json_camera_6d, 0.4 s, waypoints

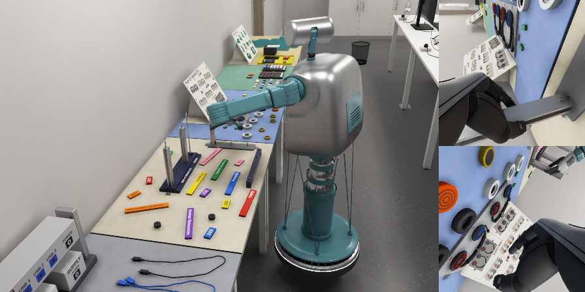R 314 -364 2507, -63 0 78, -72 37 -58, 27, tips 15 17 124, 15 76 125, 7 44 74. L -36 -104 2104, -73 57 39, -10 47 -88, 8, tips 15 -30 124, 17 -62 125, 6 -44 70. Base. Camera 1005, -6 -88 -47
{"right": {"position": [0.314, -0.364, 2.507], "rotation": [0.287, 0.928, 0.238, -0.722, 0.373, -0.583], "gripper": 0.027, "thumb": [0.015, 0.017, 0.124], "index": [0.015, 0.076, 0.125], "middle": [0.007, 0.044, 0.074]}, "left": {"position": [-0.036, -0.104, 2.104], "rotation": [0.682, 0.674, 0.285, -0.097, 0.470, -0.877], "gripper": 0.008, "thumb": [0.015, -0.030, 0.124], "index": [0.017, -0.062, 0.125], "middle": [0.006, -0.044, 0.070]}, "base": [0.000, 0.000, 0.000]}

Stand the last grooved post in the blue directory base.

{"right": {"position": [0.314, -0.364, 2.507], "rotation": [0.287, 0.928, 0.238, -0.722, 0.373, -0.583], "gripper": 0.027, "thumb": [0.016, 0.018, 0.124], "index": [0.016, 0.076, 0.125], "middle": [0.007, 0.044, 0.074]}, "left": {"position": [-0.037, -0.121, 2.095], "rotation": [0.683, 0.673, 0.284, -0.097, 0.468, -0.878], "gripper": 0.000, "thumb": [0.018, -0.045, 0.119], "index": [0.018, -0.050, 0.121], "middle": [0.006, -0.044, 0.065]}, "base": [0.000, 0.000, 0.000]}
